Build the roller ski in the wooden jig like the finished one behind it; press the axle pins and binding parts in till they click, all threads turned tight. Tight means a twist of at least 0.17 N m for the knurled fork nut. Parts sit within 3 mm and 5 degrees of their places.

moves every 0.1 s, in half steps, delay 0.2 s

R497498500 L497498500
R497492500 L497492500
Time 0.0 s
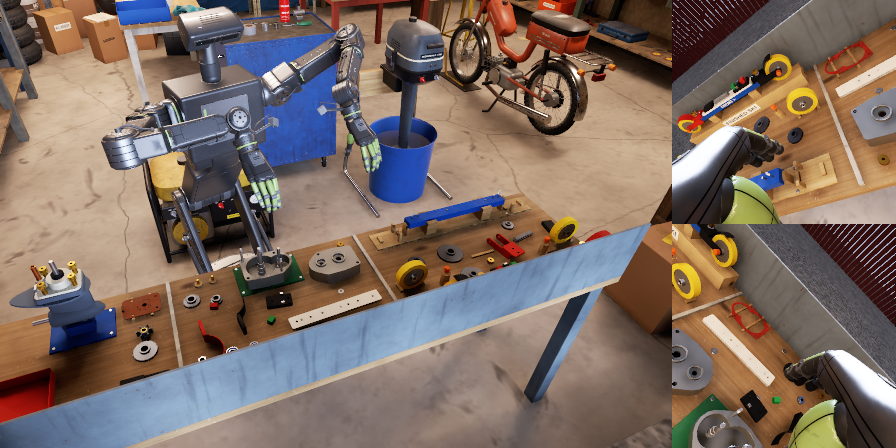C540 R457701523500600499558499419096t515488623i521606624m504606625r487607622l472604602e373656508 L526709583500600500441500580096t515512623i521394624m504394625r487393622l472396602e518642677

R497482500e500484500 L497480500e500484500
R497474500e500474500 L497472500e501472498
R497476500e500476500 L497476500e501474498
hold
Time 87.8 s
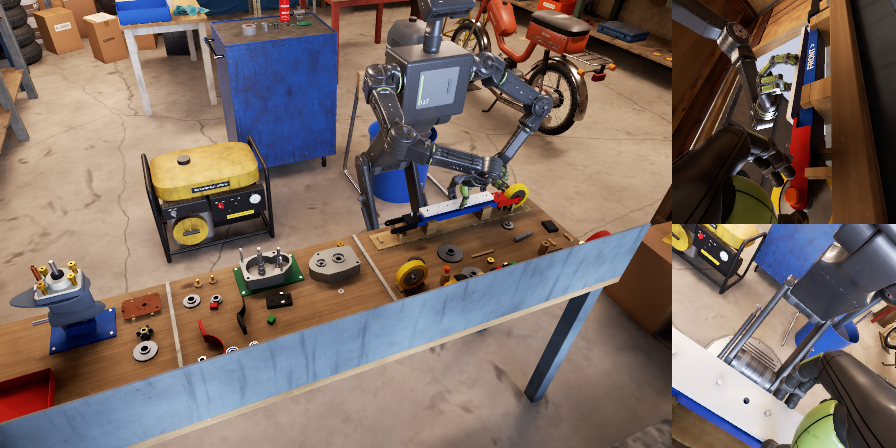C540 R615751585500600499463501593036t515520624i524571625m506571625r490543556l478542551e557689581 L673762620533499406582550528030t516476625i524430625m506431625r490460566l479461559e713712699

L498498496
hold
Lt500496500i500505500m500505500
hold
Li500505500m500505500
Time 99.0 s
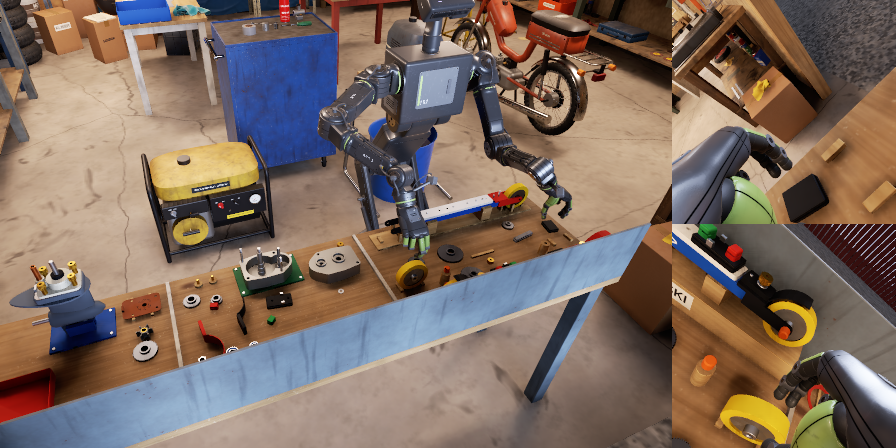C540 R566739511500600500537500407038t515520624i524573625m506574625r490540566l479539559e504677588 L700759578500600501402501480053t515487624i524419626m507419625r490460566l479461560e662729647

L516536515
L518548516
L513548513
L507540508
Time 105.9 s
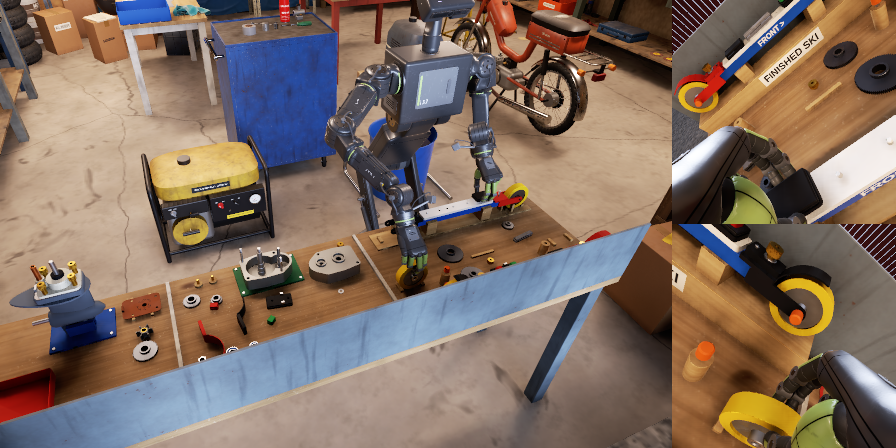C540 R566753506500600499537499407022t515527624i524563626m506565625r490540566l479539559e510684586 L638750594502600500463500593033t515478624i524430625m506430625r490457556l478459551e657746673

Rt502523493i498490497m500489496l501500497
Ri499489497r500500497
Rm499489495r500500497l501500497
hold
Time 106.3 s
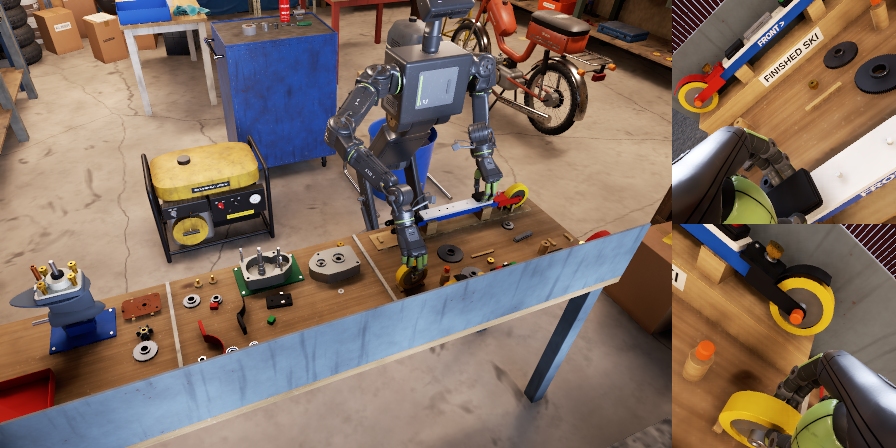C540 R566753506500600500537499407018t515530624i523563625m507563625r490540563l479539557e510684586 L638750594502600500463500593033t515478624i524430625m506430625r490457556l478459551e657746673

Rr500500497l500500498
Rr500500497l500500498
hold
R503494502
R503478502r499501498l500501499
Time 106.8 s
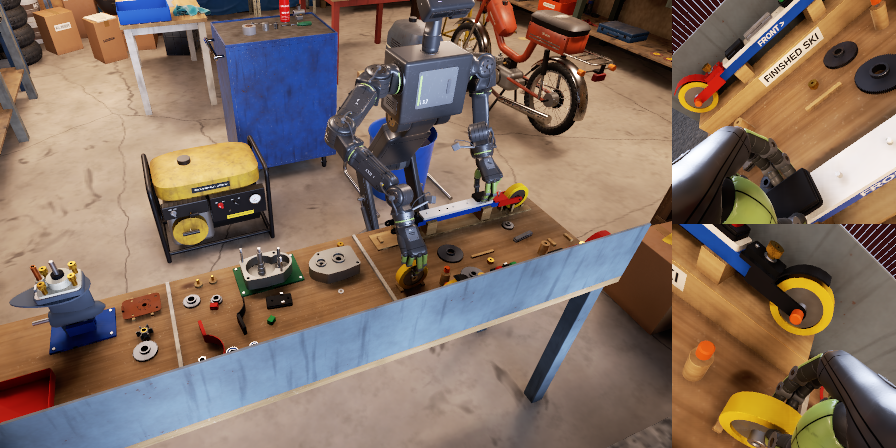C540 R566753506500600500537499407018t515529624i524563625m506563625r491540559l479539553e510684586 L638750594502600500463500593033t515478624i524430625m506430625r490457556l478459551e657746673

R500458507
R494442528
R490436553r500501499l500501499
R486444577
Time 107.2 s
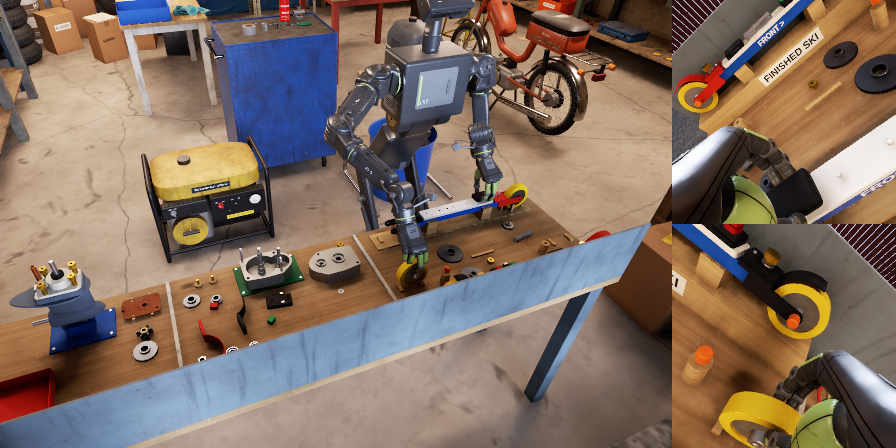C540 R565748507500600499537499407018t515529624i524563625m506563625r490540557l479540552e506681587 L638750594502600501463500593033t515478624i524430625m506430625r490457556l478459551e657746673

R482454592e438476538
R480462598r500502499l500501499e439478544
R481466599e441480548
R483466598
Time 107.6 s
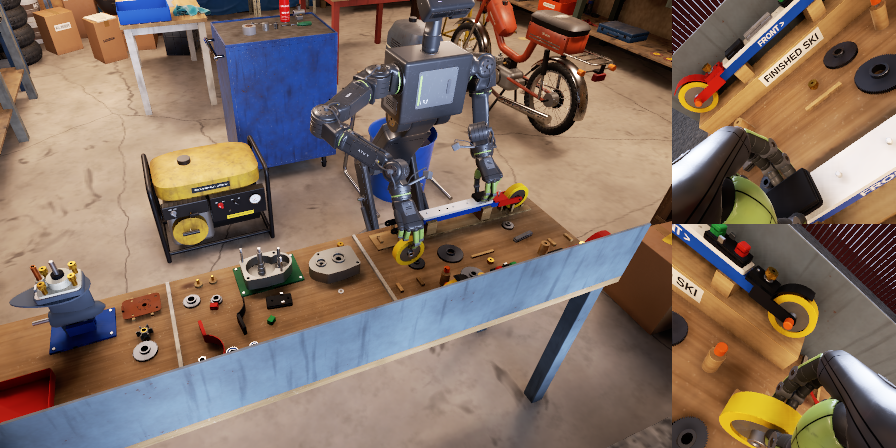C540 R562737524500600499536499407018t515529624i524563625m506563625r490541557l478541551e492676596 L638750594502600500463500593033t515478624i524430625m506430625r490457556l478459551e657746673

R481468599
R480470601
R481478599
R485506585
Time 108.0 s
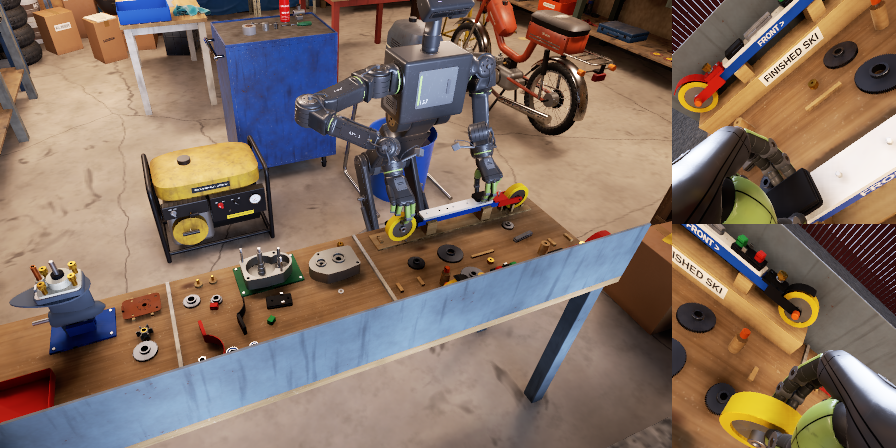C540 R558731545501600499536499407018t515529624i524563625m506563625r490543556l478542551e481673607 L638750594502600501463500593033t515478624i524430625m506430625r490457556l478459551e657746673

R487538566
R493556538
R499554514
R502532504
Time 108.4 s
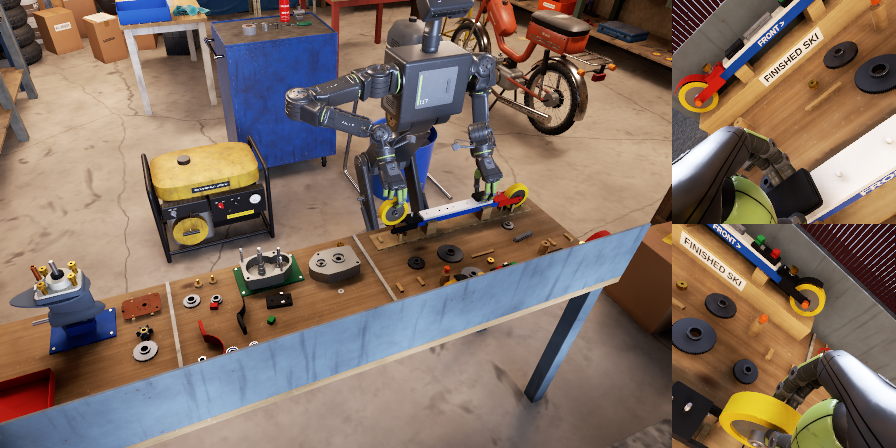C540 R554735561500600499536499407018t515529624i524563625m506563625r490543556l478542551e476674614 L638750594502600500463500593033t515478624i524430625m506430625r490457556l478459551e657746673

hold
R500496503
hold
hold
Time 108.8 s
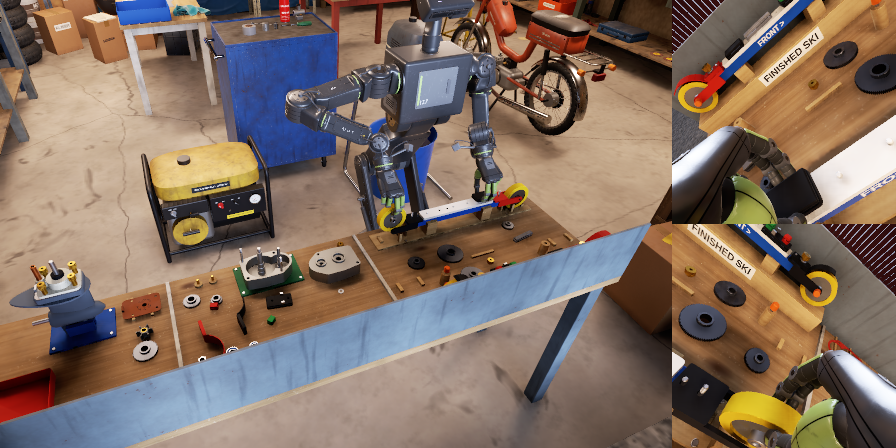C540 R554741561500600499537499407018t515529624i524563625m506563625r490543556l478542551e476675614 L638750594502600500463500593033t515478624i524430625m506430625r490457556l478459551e657746673

hold
hold
L499498502498502499500
L498500503
L498502503
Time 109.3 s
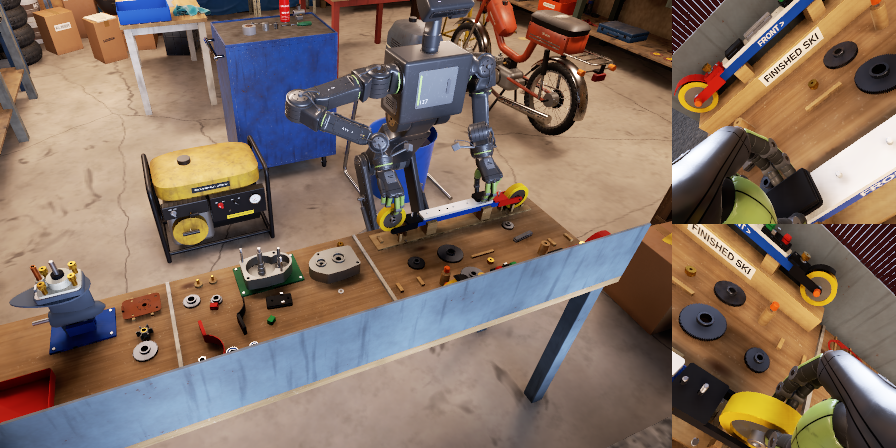C540 R554741561500600499537499407018t515529624i524563625m506563625r490543556l478542551e476675614 L638750594502600500464501593033t515478624i524430625m506430625r490457556l478459551e657746673

L500504503
L502506501
L502508501
L502508504
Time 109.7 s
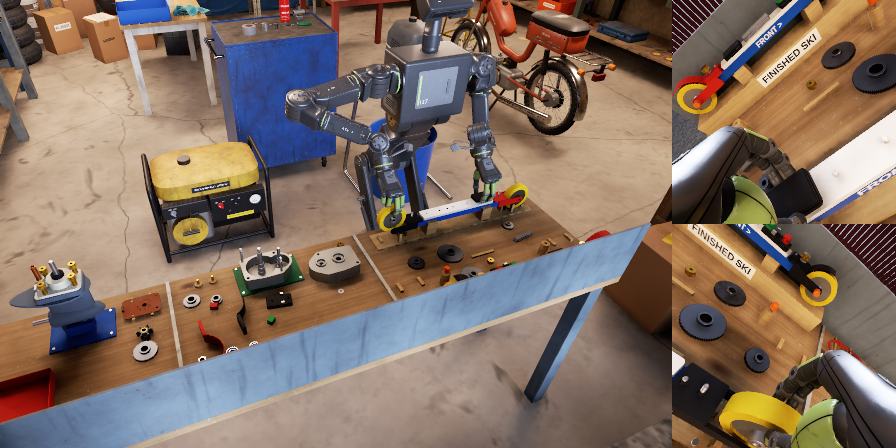C540 R554741561500600499537499407018t515529624i524563625m506563625r490543556l478542551e476675614 L637751594502600500464501593033t515478624i524430625m506430625r490457556l478459551e657746673

L502508504
L500506503
L500506503
hold
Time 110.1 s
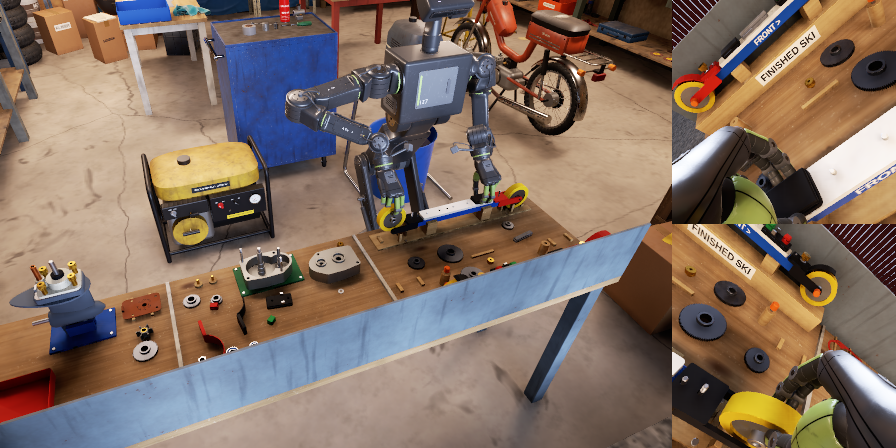C540 R554741561500600499537499407018t515529624i524563625m506563625r490543556l478542551e476675614 L638752594502600500464501593033t515478624i524430625m506430625r490457556l478459551e657746675

Rt503522493i498489496m499489496 L502498501
hold
hold
hold
